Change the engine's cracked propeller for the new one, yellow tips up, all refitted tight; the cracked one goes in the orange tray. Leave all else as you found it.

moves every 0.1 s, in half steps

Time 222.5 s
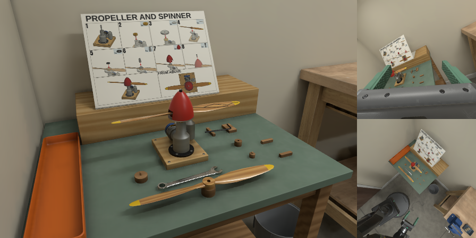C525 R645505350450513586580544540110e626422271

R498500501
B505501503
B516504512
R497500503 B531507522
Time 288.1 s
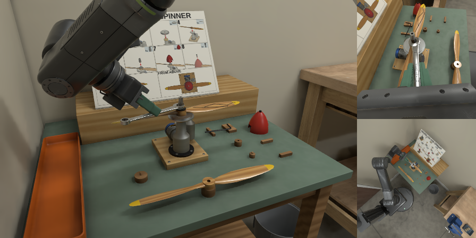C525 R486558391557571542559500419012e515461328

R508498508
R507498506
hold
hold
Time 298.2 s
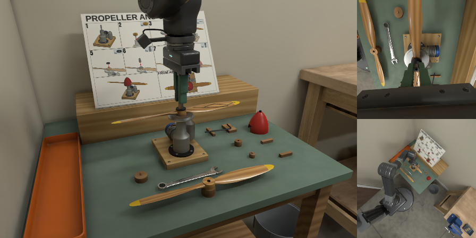C525 R501557403500600500449500586011e544443341

R502498499500388500500
R502498499500388500500
R502498499500388500500
R502498499501388502500
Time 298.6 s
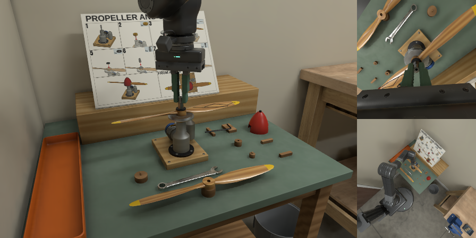C525 R501557403500600500405500530011e544443341

R502498499501388502500
R502498499500388500500
R502498499502388499500
R502498499502388499500
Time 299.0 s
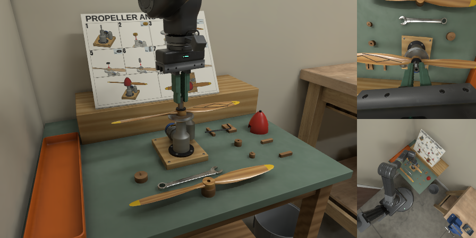C525 R501557403500600500419500441011e544443341

R502498499500388500500
R502498499500388500500
R502498499500388500500
R502498499500388500500
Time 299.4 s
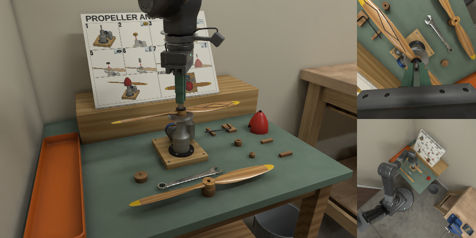C525 R501557403500600500479500402011e544443341

R502498499502388499500
R502498499502388499500
R502498499500390500500
R502498499500390500500
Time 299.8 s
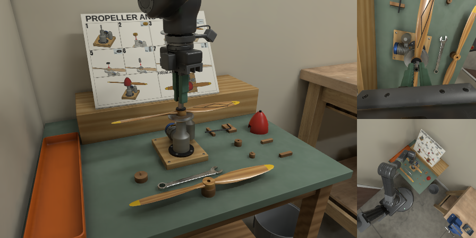C525 R501557403500600500559500419011e544443341

R502498499500388500500
R502498499501388502500
R502498499501388502500
R502498499500388500500
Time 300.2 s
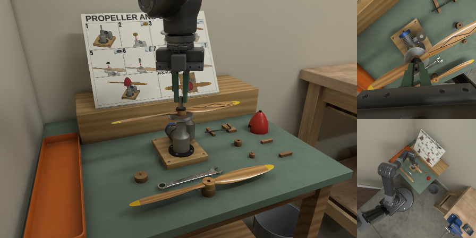C525 R501557403500600500600500499011e544443341

R502498499500388500500
R502498499500412500515
R502498499500458500510
R502498499501490502500
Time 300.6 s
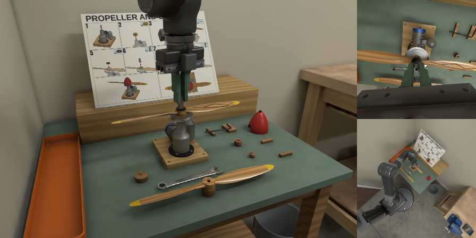C525 R501557403500600500583500556011e544443341

hold
R502498499500500500500
hold
hold
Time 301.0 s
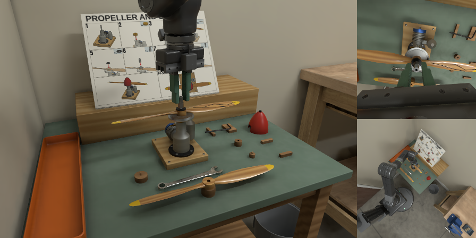C525 R501557403500600500583500556021e544443341

hold
R503498497500546500500
R501498497500592500500
R502498499500610500500
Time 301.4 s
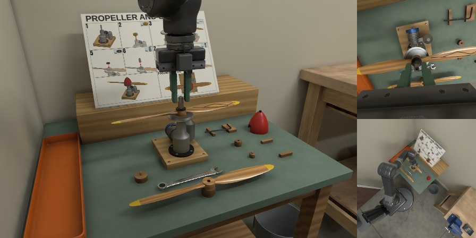C525 R501557402500600500599500516021e544443341

R502500499500612500500
R504500498500612500500
R504498498500612500500
R502498499500612500500
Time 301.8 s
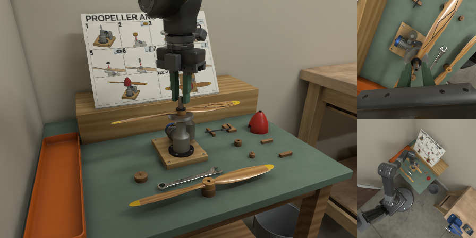C525 R501557403500600500584500446021e544443341

R502498499500612500500
R502498499500612500500
R502498499500612500500
R502498499500612500500
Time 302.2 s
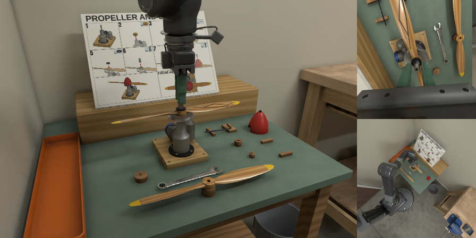C525 R501557403500600500506500400021e544443341

R503498497500612500500
R503498497500612500500
R502498499501612502500
R502498499501612502500
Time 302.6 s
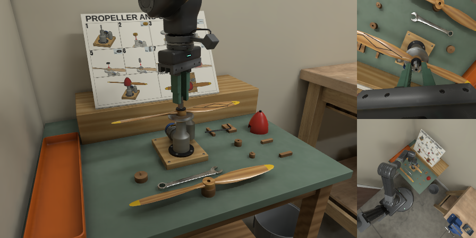C525 R501557403500600500430500428021e544443341

R502498499500612500500
R502498499500612500500
R502500499500612500500
R504498498500612500500
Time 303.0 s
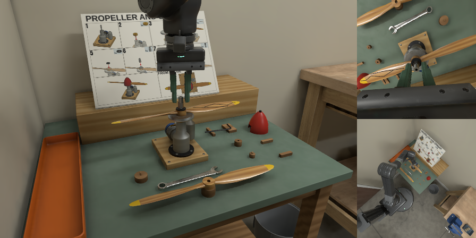C525 R501557403500600500400500503021e544443341

R502498499500610500500
R502498499501610502500
R502500499501612502500
R504498498501612502500
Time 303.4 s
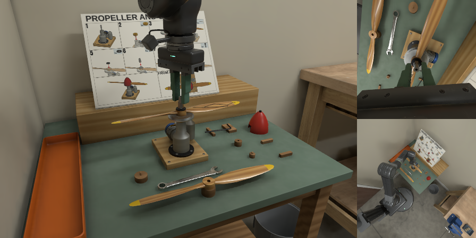C525 R501557403500600500435500576021e544443341

R504498498500612500500
R501498497500612500500
R501498497501612502500
R502498499501612502500
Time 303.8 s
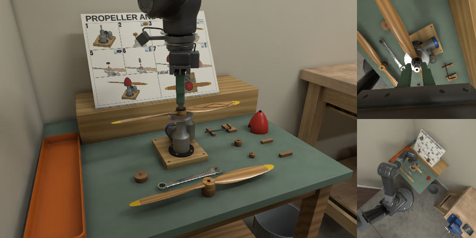C525 R501557402500600500502500600021e544443341

R504498498500604500500
R502498499500566500500
hold
R502498499
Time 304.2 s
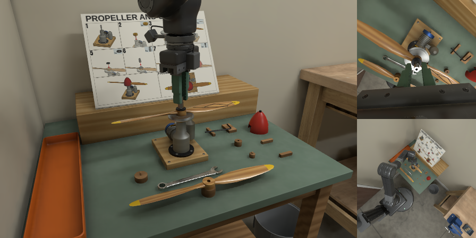C525 R501557403500600500550500587021e544443341

R502500499500500500479
hold
hold
hold
hold
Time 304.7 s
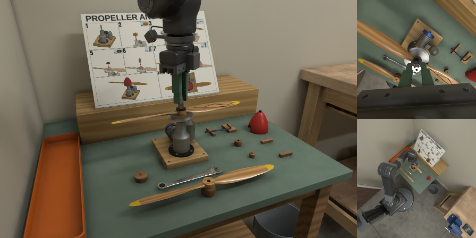C525 R501557403500600500550500587011e544443341

hold
R503498497500492500500
R503498497500454500500
R504498498500412500500
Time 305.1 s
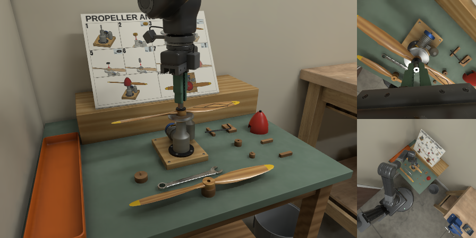C525 R501557403500600500538500593010e544443341

R504498498500392500500
R504498498500388500500
R504498498500388500500
R504498498500388500500
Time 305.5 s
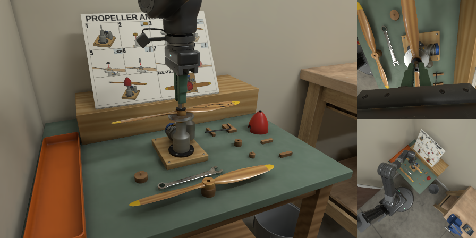C525 R501557403500600500468500595010e544443341

R504498498500388500500
R504498498500388500500
R502498499500388500500
R502498499500388500500
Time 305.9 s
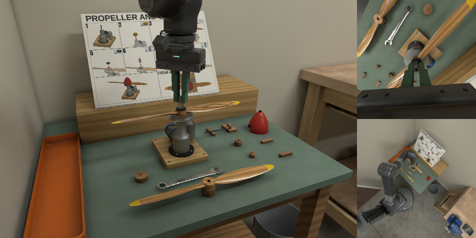C525 R501557403500600500405500530010e544443341

R502498499502388499500
R502498499502388499500
R502498499500388500500
R502498499500390500500
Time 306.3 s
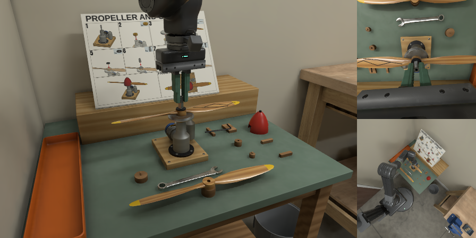C525 R501557403500600500414500449010e544443341

R502498499502390499500
R502498499502388499500
R502498499502388499500
R502498499500388500500
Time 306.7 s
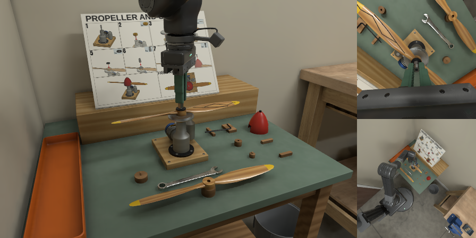C525 R501557403500600500479500402010e544443341

R502498499500388500500
R501498497502388499500
R501498497502388499500
R501498497500388500500
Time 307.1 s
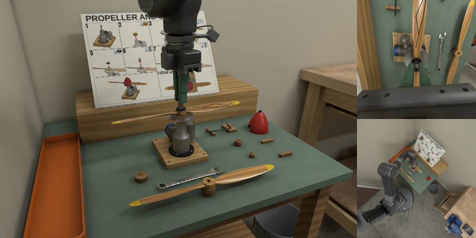C525 R501557403500600500558500419010e544443341

R501498497500388500500
R501498497500388500500
R501498497500388500500
R503498497500388500500
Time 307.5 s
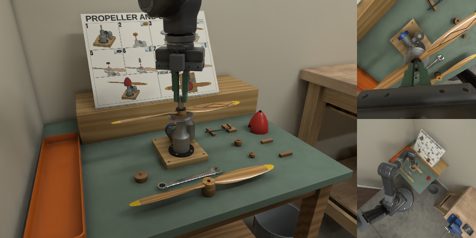C525 R501557403500600500599500489010e544443341

R503498497500388500500
R503498497500396500514
R503498497500434500510
hold
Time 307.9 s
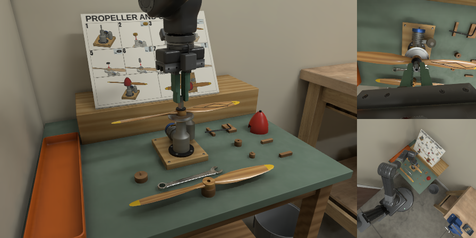C525 R501557402500600500584500555024e544443341

R502498499
hold
hold
hold
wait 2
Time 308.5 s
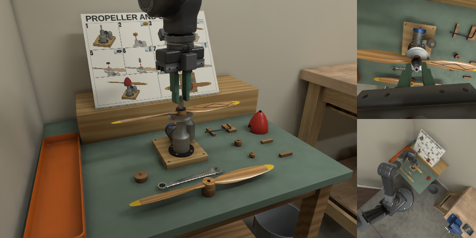C525 R501556402500600500583500556020e544443341

R502498499500546500500
R502498499500592500500
R502498499500610500500
R504498498500612500500
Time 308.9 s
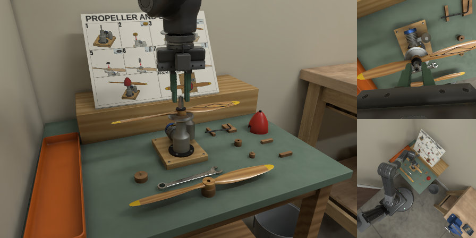C525 R501556403500600500599500516020e544443341

R504498498500612500500
R502498499500612500500
R502498499501612502500
R502498499501612502500
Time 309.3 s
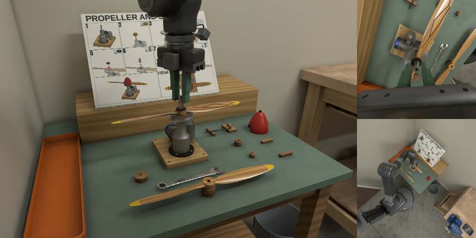C525 R501556403500600500578500437020e544443341

R502498499500612500500
R501498497500612500500
R501498497500612500500
R504498498500610500500
